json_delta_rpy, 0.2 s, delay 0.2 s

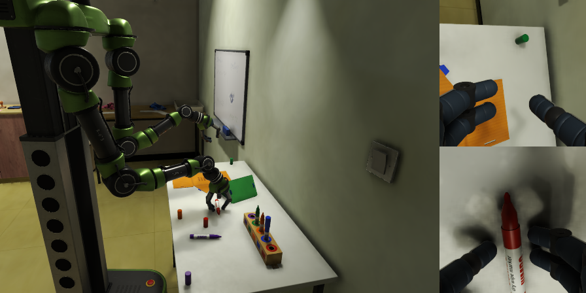R 503 70 778, -1 10 -99, -100 -7 1, 29, tips 0 -23 146, 12 22 146, -12 23 147. L 478 471 980, 41 35 -84, 90 -2 43, 29, tips 0 24 145, 12 -22 146, -12 -22 146. Base. Camera 469 -1006 1458, 3 94 -34, 100 -2 3

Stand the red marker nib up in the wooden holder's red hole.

{"right": {"grip": 0.15, "thumb": {"thumb_x": 0.0, "thumb_y": 4.9, "thumb_z": 0.0}, "index": {"index_x": 0.0, "index_y": -4.0, "index_z": 0.3}, "middle": {"middle_x": 0.0, "middle_y": -5.8, "middle_z": 0.0}}}
